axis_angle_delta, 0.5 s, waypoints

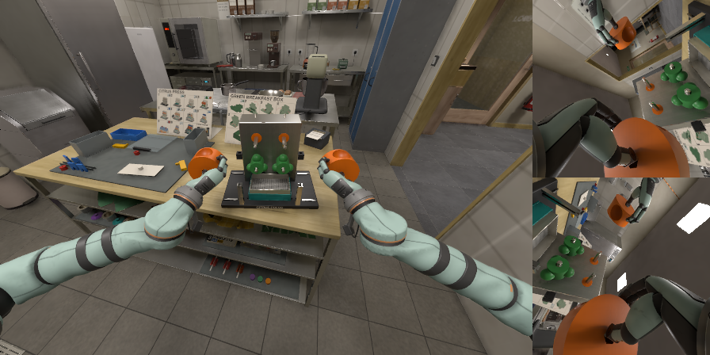R 564 -168 257, 98 -18 -11, 21 85 49, 33, tips 12 13 104, 18 58 105, 4 58 105. L 563 156 260, 98 18 -10, -21 85 -49, 33, tips 10 -12 104, 13 -57 105, 2 -57 105. Base. Camera 156 -3 548, 78 3 -63, 3 -100 -1

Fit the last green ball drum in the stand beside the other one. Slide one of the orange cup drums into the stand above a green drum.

right position: 0.0 0.4 0.1; rotation: -0.99 -0.08 -0.07 0.4; gripper: 1.8; thumb: 0.1 3.4 -1.1; index: -0.2 -2.3 -0.8; middle: 0.0 -1.3 -0.6
left position: 0.0 0.4 -0.1; rotation: -0.97 -0.24 -0.10 0.1; gripper: 1.8; thumb: 0.1 -3.5 -1.0; index: 0.3 2.4 -0.9; middle: 0.2 1.1 -0.4
base: 0.0 -0.1 0.1
